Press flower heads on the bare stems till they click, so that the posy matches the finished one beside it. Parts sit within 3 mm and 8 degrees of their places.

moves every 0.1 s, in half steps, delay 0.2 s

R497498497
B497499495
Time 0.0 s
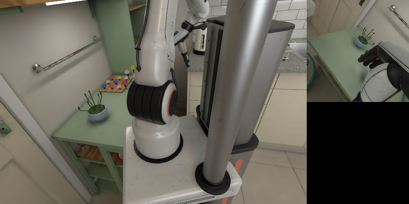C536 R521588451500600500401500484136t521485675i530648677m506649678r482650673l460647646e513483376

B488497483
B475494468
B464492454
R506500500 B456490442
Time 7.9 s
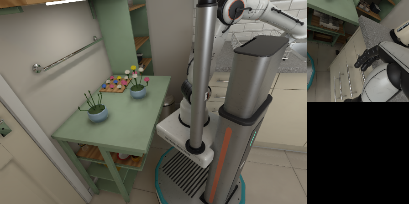C536 R634615467501600499433501574082t522515677i533616678m509620678r486557594l470555585e563520419

R410466553t500502500m500497500
R407468553503504503500i500498500r500500499
R407472553t500499500i500499500
R406474552503504503500t500502500i500499500m500499500
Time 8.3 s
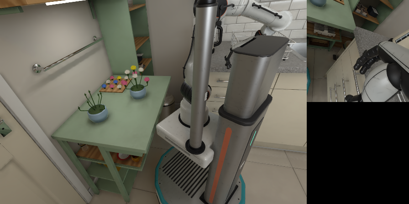C536 R615607478501600499434501575070t522520677i533612678m509612678r486557594l470555585e548518415

R406476552501504501500t500501500i500501500
R405476550503504503500i501500500
R403476549503504503500i501500500
R406478549503504503500i500499500
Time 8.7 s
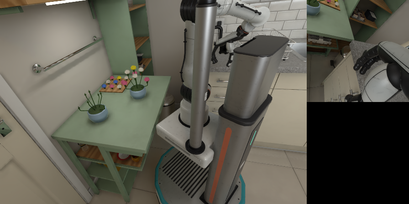C536 R595602489501600499437501577069t522521677i533611678m509611678r486557593l470555585e536518408

R403482549503504503500i499500500
R403482549504506502500
R401482549504506502500
R402484547
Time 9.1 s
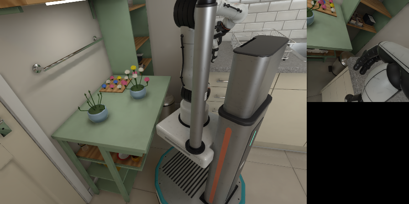C536 R574598500500600499439501579068t522521677i534611678m509611678r486557593l470555585e532519399

R399486547503504503500
R401486546503506503500
R401488546506506503500
R401490543506504503500
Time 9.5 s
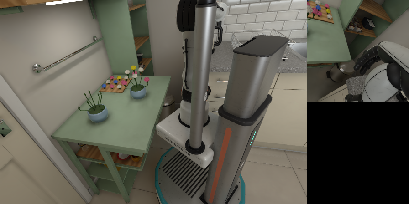C536 R552595510500600499442501581068t522521677i533611678m509611678r486557593l470555585e535520393

R401492543504504502500
R398492543503506503500
R397494541
R398496543506504503500
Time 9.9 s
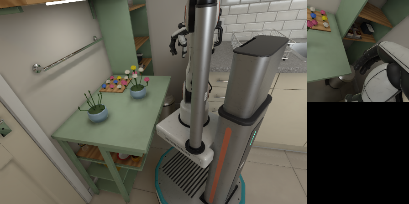C536 R531593519501600500445501584068t522521677i533611678m509611678r486557593l470555585e541520394

R398498540504504502500
R397498539503504503500
R398502537503504503500
R397504536503504503500
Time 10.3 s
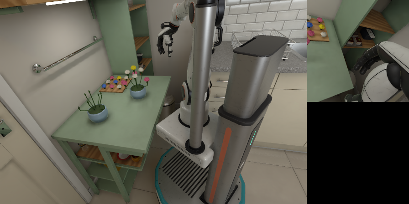C536 R509592528501600500448500585068t522521677i533611678m509611678r486557593l470555585e545518402

R395506534503504503500
R395508534503504503500
R396510532503504503500
R394512530503504503500
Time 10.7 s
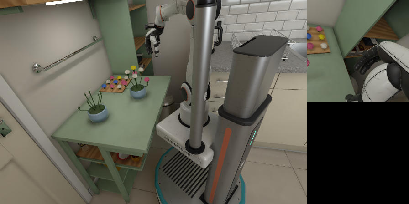C536 R487593535500600500451500587068t522521677i533611678m509611678r486557593l470555585e543517414

R394518527503504503500
R394522527
R394526524503502503500
R396530520503504503500
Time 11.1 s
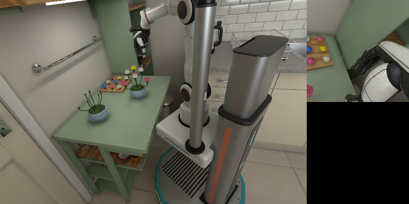C536 R464596541500600501454499589068t522521677i533611678m509611678r486557593l470555585e535519427

R402536515
R403544511
R409554505501502501500
R414564498
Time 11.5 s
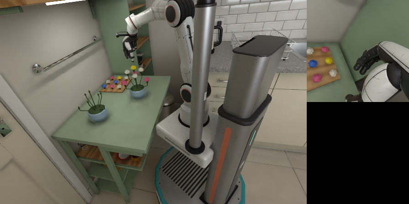C536 R442603545499600501455498589068t522521677i533611678m509611678r486557593l470555585e523523438

R428572490
R447576484503500503500
R468574480
R484570480
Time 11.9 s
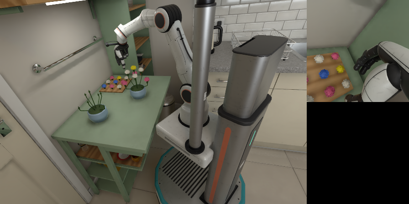C536 R425617544500600502456498590068t522521677i533611678m509611678r486557593l470555585e513529444

R496556481
R501540483
R503526489
R503516494
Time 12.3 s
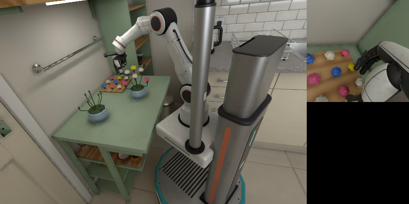C536 R421630540499600503456497590068t522521677i533611678m509611678r486557593l470555585e510530444

R503508497
hold
hold
hold
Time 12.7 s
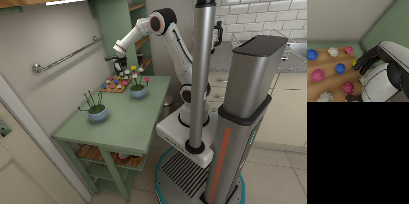C536 R421634539499600503456497590068t522521677i533611678m509611678r486557593l470555585e510530445

hold
R503496500
R504496499
R504496499
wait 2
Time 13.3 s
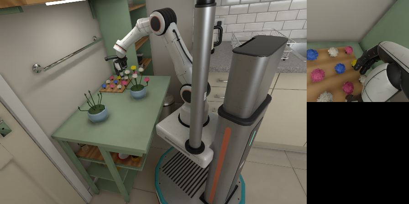C536 R421633539499600503456497590068t522521677i533611678m509611678r486557593l470555585e510530444

R507514502t500504500i500496500m500496500
R511530503t500505500i500495500m500495500
R508544503i500495500m500495500
R503544500t500504500i500495500m500495500
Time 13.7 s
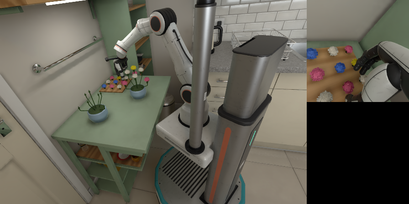C536 R422637539499600502456497590062t522524677i533608678m509608678r486557593l470555585e510530445

R503538497t499504500i500495500m500495500
R503524497t499504500i500495500m500495500
R503510500t500504500i500495500m500495500
R503504500t500504500i500495500m500495500
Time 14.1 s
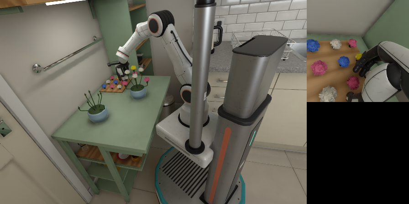C536 R423645540499600503456497590051t521529677i533602678m508601678r486557593l470555585e508532447

R503502500t500504500i500495500m500495500
Rt500504500i500495500m500495500
Rt500505500i500495500m500495500
Rt500505500i500495500m500495500
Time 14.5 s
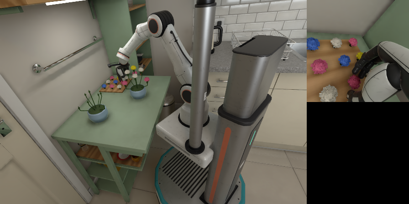C536 R423646540499600503456497590040t521534677i533595678m508595678r486557593l470555585e507533448

Rt500505500i500499500m501495500
Rt500505500m501500500
Rt500509498i500494499m500496498r500500499l500500498
Rt501517495i499489497m499492496r500500496l501500496
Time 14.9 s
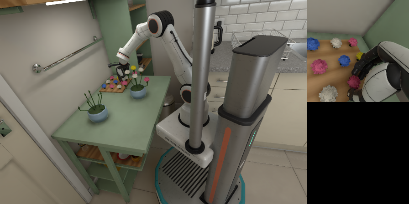C536 R423646540499600503456497590033t522538677i533593678m509592679r486557593l470555585e507533448

Rt501518495i499489497m499490496l501501496
Rt502519495i498488497m499489496r500500496l501501496
R501498499t502519495r500500496l501501496
Rt502520495r500500496
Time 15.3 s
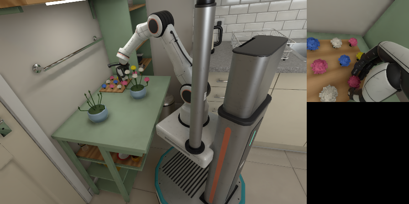C536 R423646540499600503456497590030t521540676i534591678m509590677r486557589l470556580e507533448

Rr499501496l500501497
Rt502521494i498488496r499501496l500501497
R501496499t502522494m500489496r500501496l500501497
R501486499i498487496r500501497l500501497
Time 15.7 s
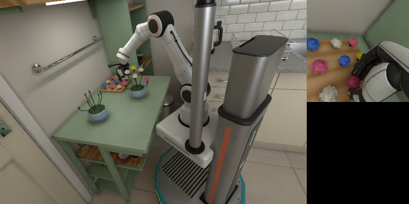C536 R423646540499600503456497590030t521539677i533591678m508590677r486558584l470558576e507533448

R502472496t502523493r500502497
R505460482t503524493l500501498
R506454462r499502499
R505446444m500489496r499502499
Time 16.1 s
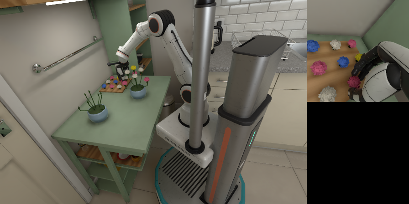C536 R423641538498600503456497590029t521539676i533591678m509590678r486559580l469559573e509531445

R501438434499502499500t502525493i498486496m500488496
R499434422t503527492i498485496m500487495
R498434412499502499500
R499438405499502499500
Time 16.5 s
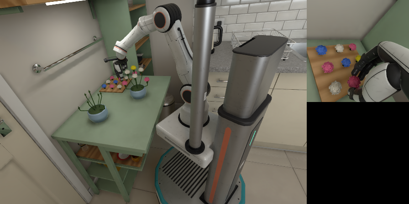C536 R423628524498600503457497590029t522539677i534591678m509590678r486561580l469559572e516524435

R499442402499502499500
R498446401499504499500
R497450397
R498456395496502498500
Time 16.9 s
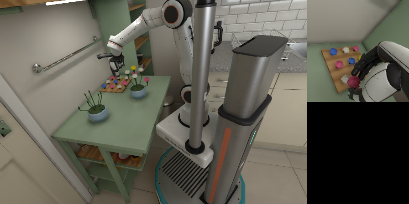C536 R423616503498600504460495591029t522539677i534591678m509590678r486561579l469559572e526520423

R497460394496504498500
R498466392
R498470390497502497500
R497476391497502497500
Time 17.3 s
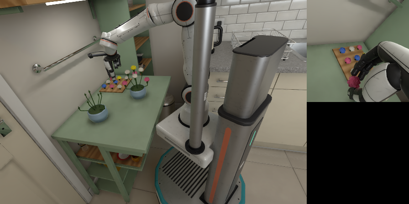C536 R422607480498600504462496592029t522539677i534591678m509590678r486561579l469559572e535518416

R496482389496502498500
R497488388497502500500
R496496389499502499500
R493504395497502497500
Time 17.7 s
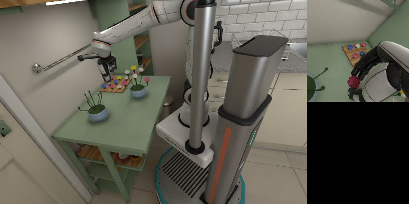C536 R422603457498600504464495593029t522539677i534591678m509590678r486561579l469559572e539517414

R492512403
R492520420
R490526436
R489528459
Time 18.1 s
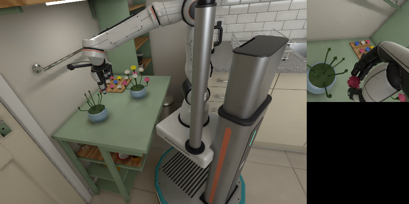C536 R420606436499600504465496594029t522539677i534591678m509590678r486561579l469559572e536518413

R491526476496500501500
R495518488
R497510494
hold
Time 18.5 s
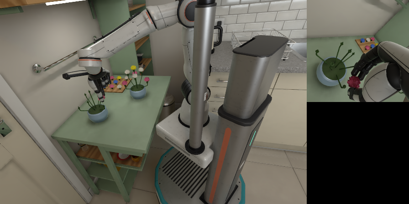C536 R418611429499600503465497594029t522539677i534591678m509590678r486561579l469559572e532518412

hold
hold
R500510503
R498520507
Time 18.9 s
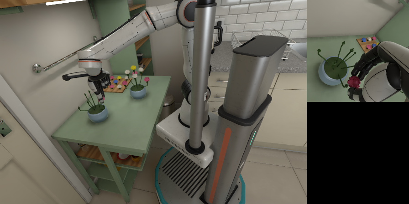C536 R417612429499600502465497594029t522539677i534591678m509590678r486561579l469559572e532518412

R500518506
R500508503499500501500
R501506501
R503508500
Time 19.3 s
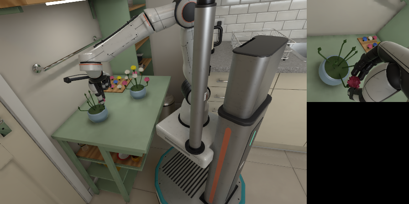C536 R417615430499600502465498594029t522539677i534591678m509590678r486561579l469559572e531518412

R503510500
R501514501
R501518501
R503520500
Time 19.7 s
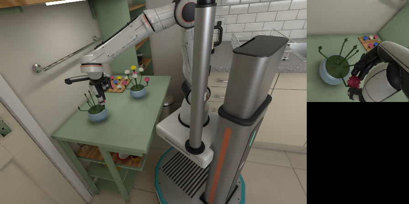C536 R417618430498600502465498594029t522539677i534591678m509590678r486561579l469559572e530518411

R503524500
R503526500
R503516500
R503506500
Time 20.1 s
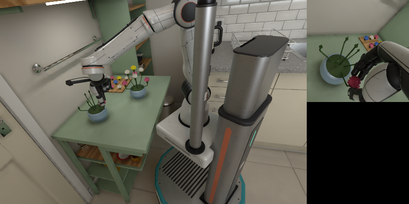C536 R416619430497600502465497594029t521539676i534590678m509589677r486561579l469559572e529518411

R503498500
R503494500
R504492499
hold
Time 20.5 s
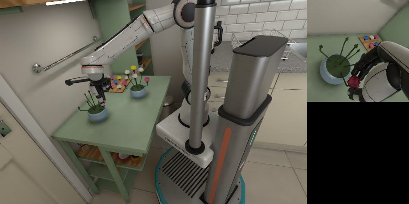C536 R416618430498600502465498594029t522540676i534591679m509590678r486561579l469559572e530519411

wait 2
R503496500t501514497i499492498m499493498
Rt499500500i500499500m500499500
R503486500t500499500i500501500m500501500
R501474501t500499500i500502500m500502500
R500460508t500498500i500502500m500503500
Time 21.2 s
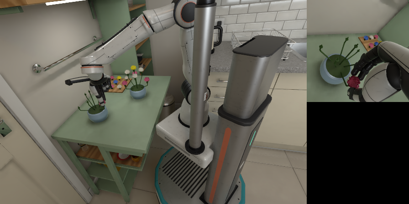C536 R417617430498600502465498594031t522539677i534592679m509590678r486561579l469559572e530518411

R496450520t500494500i500507500m500507500r500499502l500499502
R493446542t500490500i500511500m500511500r500497509l501497508
R490454566t500487500i500514500m500514500r500499507l501498505
R488470587t500492500i500509500r500499504l502497505
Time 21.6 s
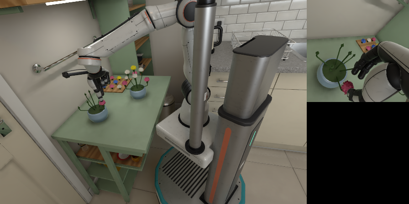C536 R416607434498600502465498594044t522533677i534599679m509598678r486559583l469558575e532518412

R486484600i500504499r500500503l501498504
R488496604
R489504603r500500503
R489510606r500500503l500500502
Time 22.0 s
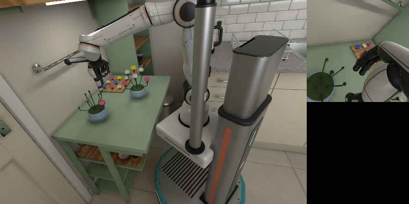C536 R413603454499600501465499594062t522525677i534608678m509608678r486558589l470555581e530518415

R490514604r500500503
R490516604r500499502l500501502
R491518602r500499502
R489522600
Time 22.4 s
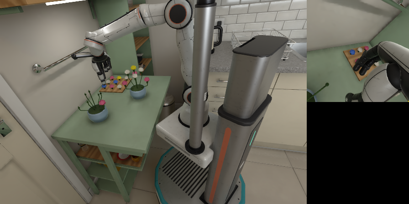C536 R410606477500600501465499594062t522525677i534608678m509608678r486558593l469555584e523520419

R488522601
R488524601504502502500
R488524601
R489526600
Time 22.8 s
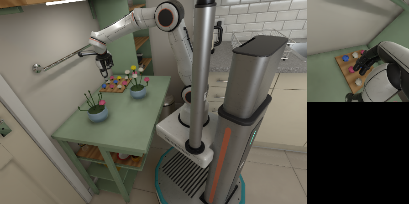C536 R407611499500600501465499594062t522525677i534608678m509608678r486557594l469555584e514523427

R488526599
R488528599
R488528599
R486530600
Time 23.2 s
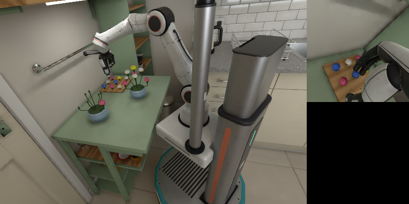C536 R404617521500600501465499594062t522525677i534608678m509608678r486557594l469555584e505530437

R484532600
R484534597
R484534594
R481536588
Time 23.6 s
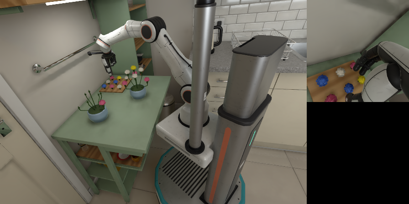C536 R400624543500600501465499594062t522525677i534608678m509608678r486557594l469555584e496541450

R481538580
R482538566506500503500
R483536549
R485532533503500503500
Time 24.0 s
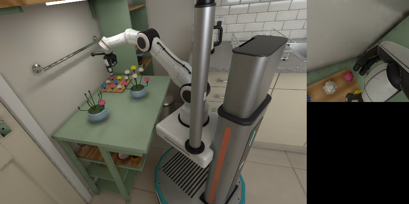C536 R396632560500600502465499594062t522525677i534608678m509608678r486557594l469555584e489555461

R488528522
R491520511
R496512504
hold
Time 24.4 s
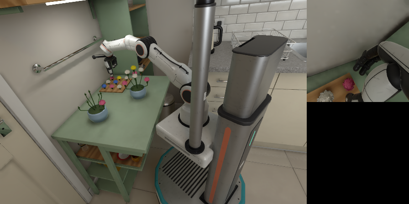C536 R393638566499600502465498594062t522525677i534608678m509608678r486557594l469555584e486563466

hold
hold
R501514499t500503500i500497500m500496499
R503530497t500505500i500495500m500494499
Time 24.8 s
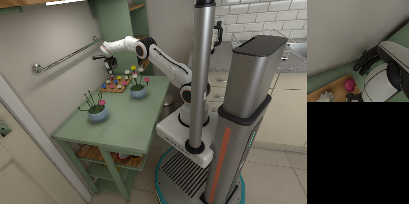C536 R393639566499600503465497594062t522525677i534608678m509608678r486557594l469555584e486563466

R503532497t500505500
R501522499t500505500i500495500m500496500
R501510499t500504500i500495500m500496500
R501504499t499504500i500495500m500496500
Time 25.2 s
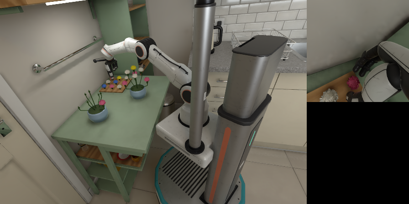C536 R393645566499600503465497594051t522530677i534602678m509602677r486557594l469555584e485564466

R503498500t499504500i500495500m500496500
Rt500505500i500495500m500496500
Rt500505500i500495500m500496500
R501498499t500505500i500495500m500496500
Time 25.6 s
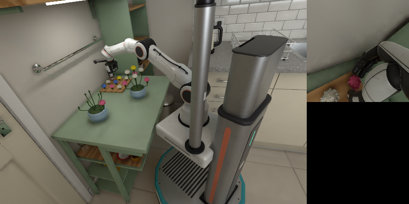C536 R393646566499600503465497594040t521535677i534596678m509597678r486557594l469555584e485565466

Rt500505500i500495500m500496500
Rt500500499i499500500m500496501
Rt500506498i499497499m500499499
Rt501517496i499492498m500495498r500500497l501501497
